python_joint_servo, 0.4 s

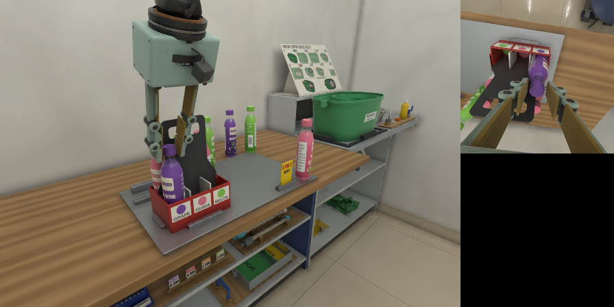R joints 69 16 125 37 37 -99, 357 -518 212, 38 0 -92, 0 100 0, 41. Torso joints 21. Camera -124 -317 383, 74 -57 -35, -62 -79 -3
arm.servo_j([1.207, 0.280, 2.180, 0.646, 0.639, -1.726])
arm.gripper.move(0.041)
torso.move(0.021)

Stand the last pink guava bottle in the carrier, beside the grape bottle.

arm.servo_j([1.210, 0.253, 2.155, 0.607, 0.682, -1.680])
arm.gripper.move(0.056)
